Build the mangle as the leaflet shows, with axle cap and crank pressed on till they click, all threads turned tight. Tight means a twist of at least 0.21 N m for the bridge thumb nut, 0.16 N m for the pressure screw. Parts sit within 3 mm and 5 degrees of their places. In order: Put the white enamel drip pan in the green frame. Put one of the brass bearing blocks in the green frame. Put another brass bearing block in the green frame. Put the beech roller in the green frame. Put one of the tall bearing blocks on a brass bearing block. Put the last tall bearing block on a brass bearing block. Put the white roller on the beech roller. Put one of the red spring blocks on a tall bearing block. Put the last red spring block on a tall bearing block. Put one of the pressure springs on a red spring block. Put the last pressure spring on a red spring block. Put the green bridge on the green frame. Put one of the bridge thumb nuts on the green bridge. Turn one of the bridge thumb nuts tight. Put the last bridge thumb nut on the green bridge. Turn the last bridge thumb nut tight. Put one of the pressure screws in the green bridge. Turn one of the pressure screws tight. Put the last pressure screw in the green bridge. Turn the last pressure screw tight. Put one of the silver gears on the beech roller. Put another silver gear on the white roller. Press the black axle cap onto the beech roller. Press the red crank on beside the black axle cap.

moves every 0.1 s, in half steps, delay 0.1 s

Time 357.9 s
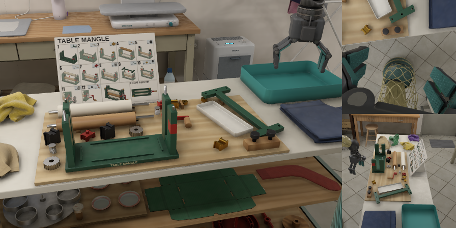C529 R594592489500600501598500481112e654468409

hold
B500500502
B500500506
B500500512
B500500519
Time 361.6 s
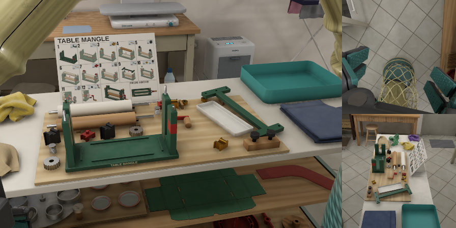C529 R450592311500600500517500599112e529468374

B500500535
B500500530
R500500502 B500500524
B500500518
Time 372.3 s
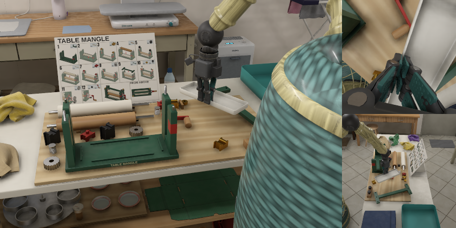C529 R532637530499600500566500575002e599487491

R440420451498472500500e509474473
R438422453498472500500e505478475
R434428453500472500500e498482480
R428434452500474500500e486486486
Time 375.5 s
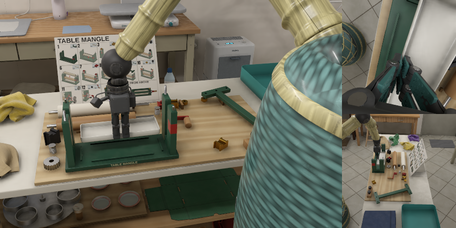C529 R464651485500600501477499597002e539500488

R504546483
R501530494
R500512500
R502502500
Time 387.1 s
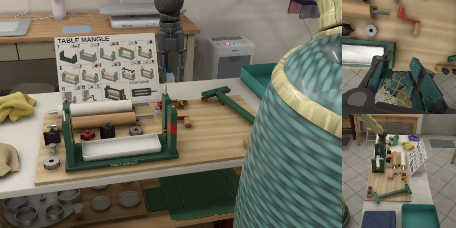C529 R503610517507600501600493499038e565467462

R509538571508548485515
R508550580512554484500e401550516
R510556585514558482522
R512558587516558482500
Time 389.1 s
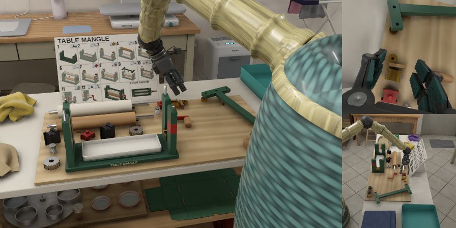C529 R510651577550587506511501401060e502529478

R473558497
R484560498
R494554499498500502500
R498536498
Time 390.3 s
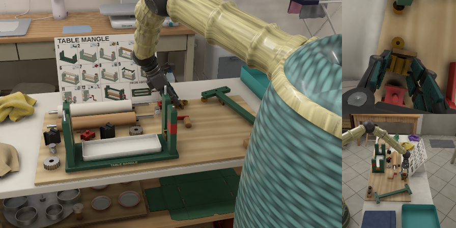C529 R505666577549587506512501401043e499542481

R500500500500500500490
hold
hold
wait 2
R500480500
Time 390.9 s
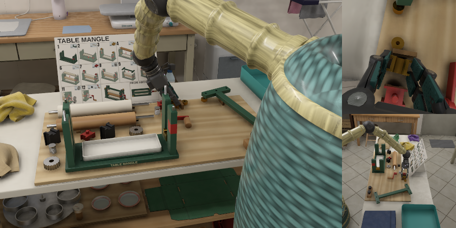C529 R505666577549587506512501401043e499542481

R502460498
R505450493500506502500
R515452488500516502500
R534462480500524502500
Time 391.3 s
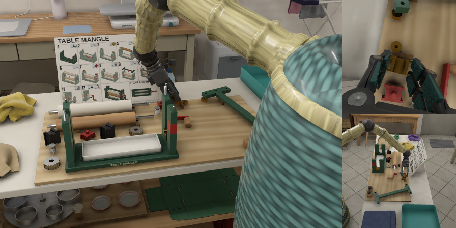C529 R506660576549587506510501401043e500537480

R551476472500528502500e520460502
R553486470500526502500
R549492470500522500500
R549504470500524500500
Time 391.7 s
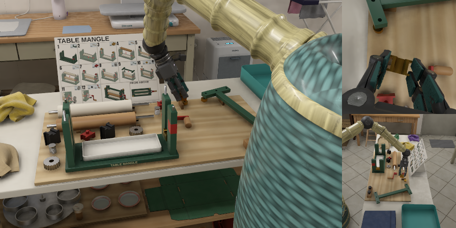C529 R515655571547588497491501400043e503529480

R547514470500526500500
R536524480500520500500
R519526490500512498500
R505518495500506498500
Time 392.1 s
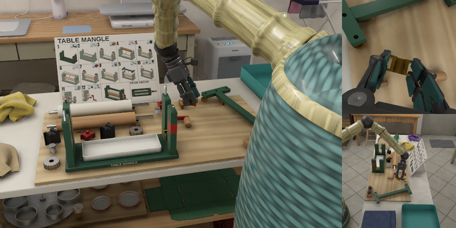C529 R524658565546588489475501403043e505528481

hold
hold
hold
hold
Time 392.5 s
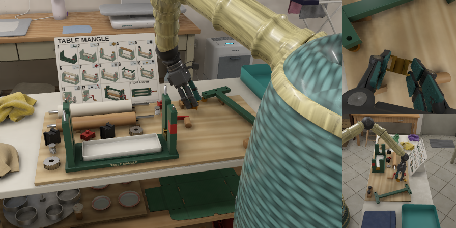C529 R525660565546588488472501404043e505530482

hold
R498510498
R498522498
R498528500
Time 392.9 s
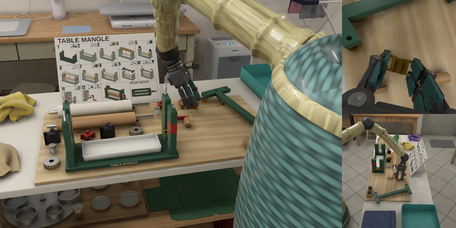C529 R525661565546588488472501404043e505531482

R498524500498502502500
R500512498
R500502498500500500500
hold
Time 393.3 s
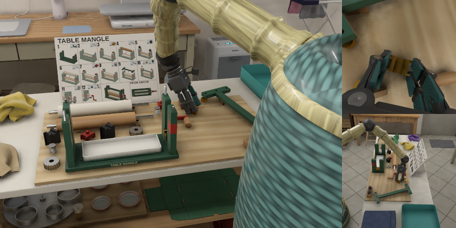C529 R525666565545588486471500404043e505534484

hold
hold
hold
R500500498500500502512
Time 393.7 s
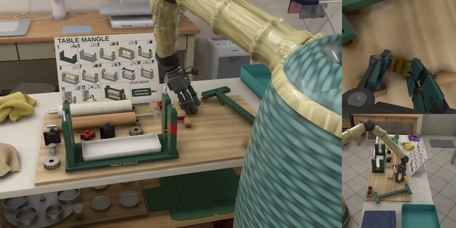C529 R525666565546588487472500404043e505535484

hold
R500498500502500500500
R500498500
R500486498
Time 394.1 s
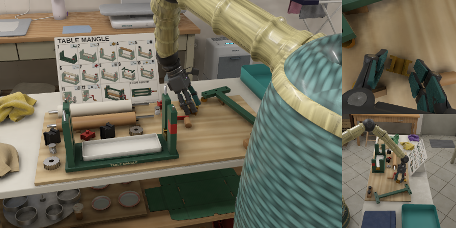C529 R525666565545588487471500404056e505534484

R500466498
R500456500496494502500
R500462500493482509500
R502472500488468516497e546446513
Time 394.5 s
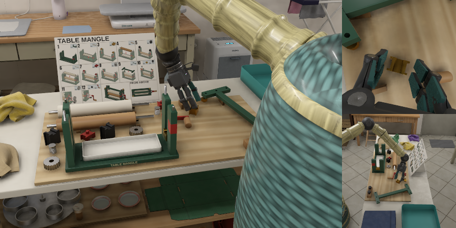C529 R525661565545588487473500404055e506530482

R502478502483454522500e567438524
R502478504481444524494e580436529
R502478504483438526500
R502480504485438526497
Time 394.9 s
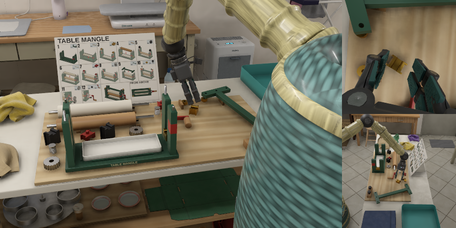C529 R525656566537592489501488401050e519517487

R504482503487438526500
R507482505489436524500
R509482507491436523500
R509482507495436523500
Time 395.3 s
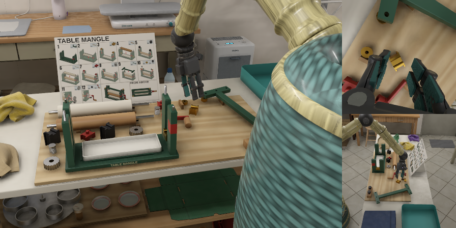C529 R526651567521598494555483418046e539506493

R507482509497436523500e616478528
R507484509498438520500
R507488507500444520500
R505490505502460514500
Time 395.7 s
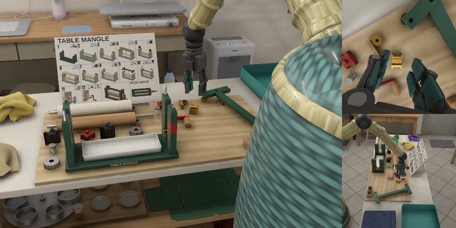C529 R528648569506600498589494454046e563502499

R502494502501482506500
hold
hold
hold
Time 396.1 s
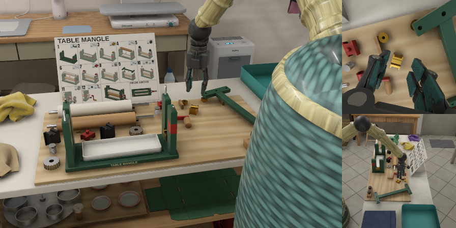C529 R528647570500600499596500471046e572501501

hold
hold
R502500498
hold
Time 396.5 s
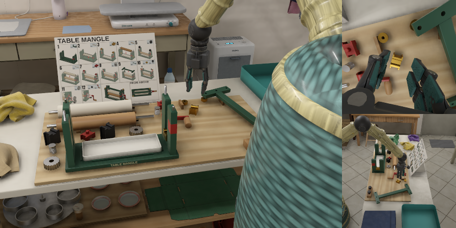C529 R529647570500600499596500471046e572501501

hold
hold
R494518485
R488538471502498502500
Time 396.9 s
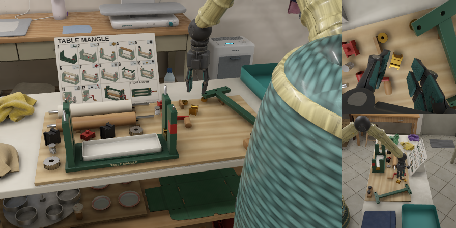C529 R529647570500600499596500471046e572501501

R488554471
R491558477
R496556486
R499546494
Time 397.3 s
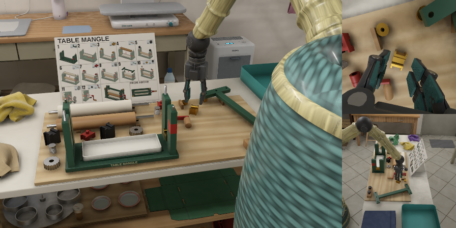C529 R527658565500600500596500472046e567505503

R500524498
hold
hold
R500496498502500500478
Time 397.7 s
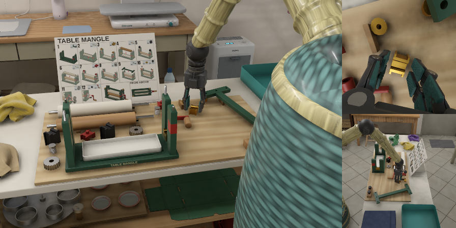C529 R527664564499600500596501472046e566509505

hold
R500500500
hold
hold
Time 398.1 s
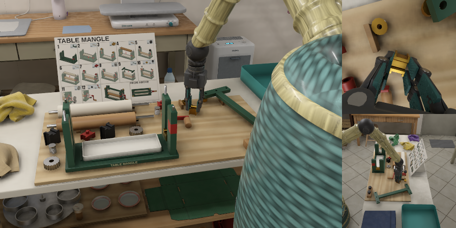C529 R526664564500600501596501472029e565509504

hold
R498480498500492500500e518490498
R491460493500482500490
R473446475500462500500
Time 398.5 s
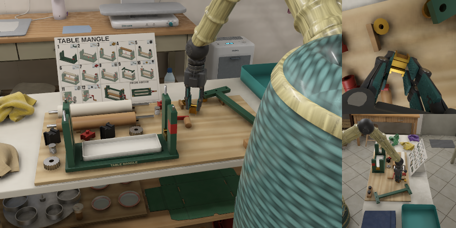C529 R526663564500600501597501474030e567508504

R451442458500442500500
R431446446500428500500
R424452439498422500500
R422458439498422500500e507486493
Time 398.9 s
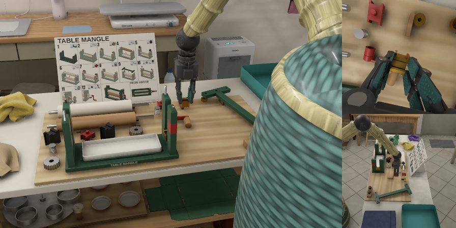C529 R514650555499600501598501522030e569501500

R422464437498422500500e505492495
R420464435498422500500e502494496
R420462435500422500500e500498498
R420460437500422502500e496500500
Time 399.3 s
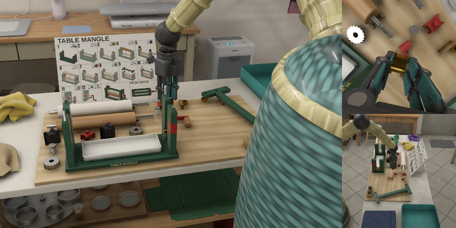C529 R497642541500600500569500573030e569498498

R420462435498422502500e492506503
R420464437498422500500
R420466437498422500500
R420464435498422500500
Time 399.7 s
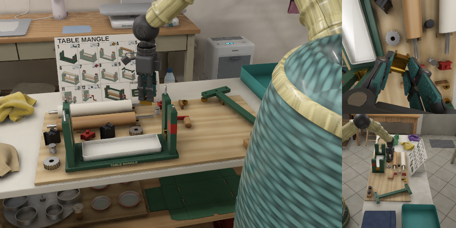C529 R480634527500600500515500599030e567499498

R422462435498422502500
R422462435498422502500e476516505
R422464437498420502500e470520506
R420464437498422502500e464518500
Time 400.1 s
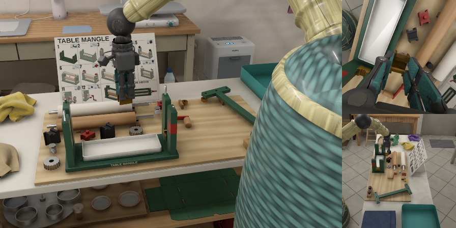C529 R463626513501600499457501590030e561501498

R420464437500422500500e458518499
R422464435500422500500e455518497
R420464437498422502500
R420466435498420502500
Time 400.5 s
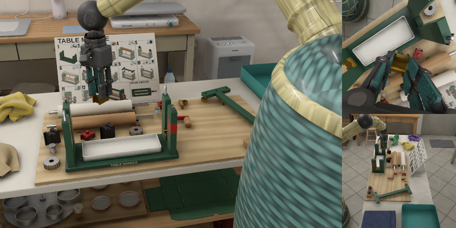C529 R445618500501600499413501550030e552505497

R422466437498422502500
R426476440498428500500
R433486446500438500500
R453504463500454502500
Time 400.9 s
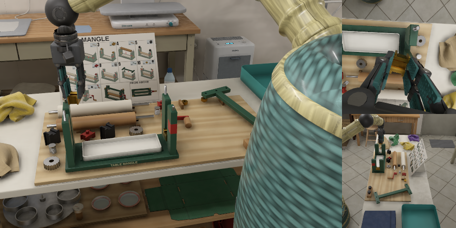C529 R428612486502600499400502495030e540508494

R478518481498472502500e483524506
R495516495498488502500
hold
hold
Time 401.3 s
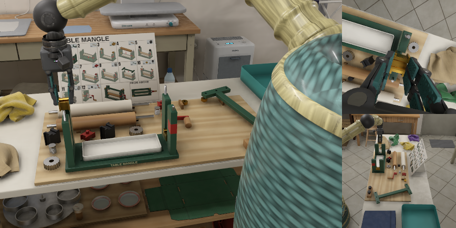C529 R424615483501600499403501477030e534512494

hold
hold
hold
hold
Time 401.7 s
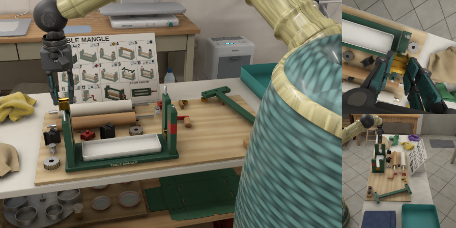C529 R424615483501600499403500477030e534512494

R500498500
hold
hold
R500512500
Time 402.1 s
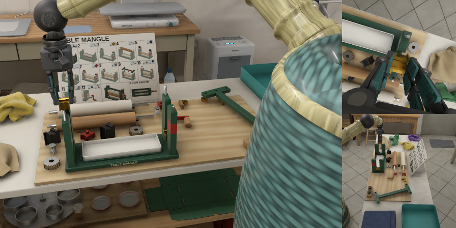C529 R424615483501600499403500478030e534512494

R500526502500500502500
R500534500
R500540500
R500556500
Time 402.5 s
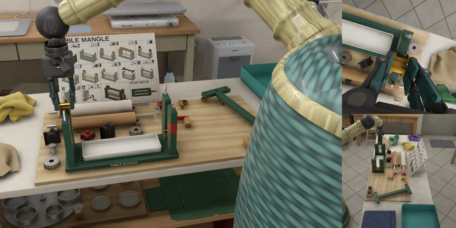C529 R424621483500600499403500478030e533514495

R500568500e483532508
R500574500e481538510
R500574502e481538508
R500566500
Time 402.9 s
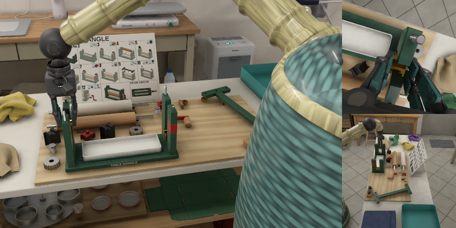C529 R423636483500600499403500478030e529521496

R500558500
R500542500
R500526500
R500512500
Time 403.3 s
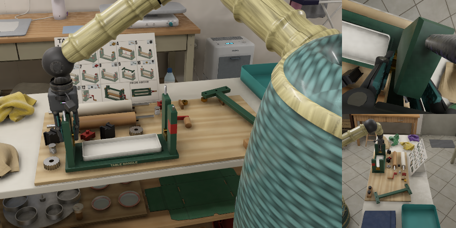C529 R423647483500600499403500478030e525527496

hold
hold
R500502500500500500510
R500502500500500500508
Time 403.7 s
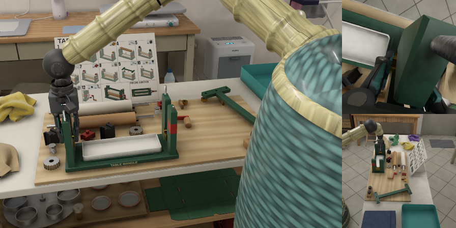C529 R423649483499600500403499478030e524527496

hold
hold
R502498500
R500478500
R500452500
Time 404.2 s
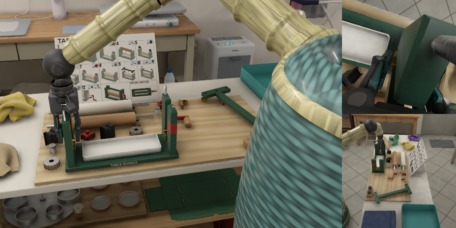C529 R423649483499600500403499478038e525527496

R500422498e524468499
R500406498e528462499
R500410500e526462495
R500424502500504498500e521466493
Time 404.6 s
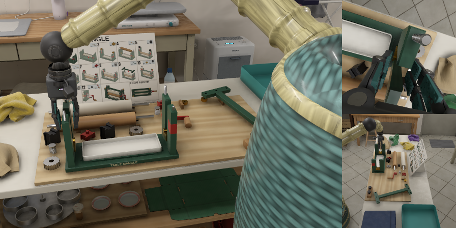C529 R423634483499600500403499478038e529520496

R501440508500518498500e515472492
R500454520500534500506
R505468538500544500500
R506482554500550500513
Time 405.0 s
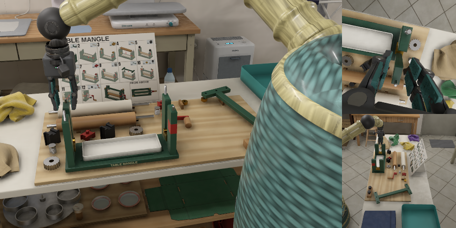C529 R424620485499600500400499491038e533513494

R507496562500552500500
R508508564502552498509e504502503
R509518573502562498500e501508506
R510528583502572500500e497512504
